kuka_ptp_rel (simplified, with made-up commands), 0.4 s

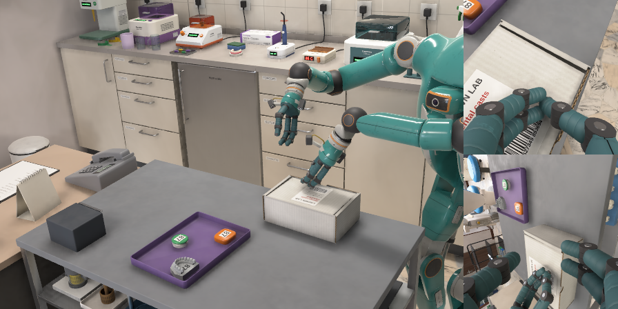R joints 30 60 -4 113 -111 65 4, 540 -281 186, 63 42 -65, -59 -29 -76, 45, tips 0 -32 146, 12 30 147, -12 30 147. L joints 87 24 -71 81 -119 59 -50, 560 -121 104, 39 -40 -83, -64 -77 7, 0, tips 0 7 144, 12 -2 146, -12 -3 145. Torso joints 471. Base. Camera 1425 1034 853, -43 -80 -41, -86 50 -7

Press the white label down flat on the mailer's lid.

R: PTP_REL {A1 0.00, A2 0.01, A3 -0.01, A4 0.11, A5 -0.06, A6 0.03, A7 0.11}
R: GRIP(45.0)
L: PTP_REL {A1 1.15, A2 0.74, A3 1.15, A4 -2.63, A5 3.09, A6 -0.05, A7 -3.88}
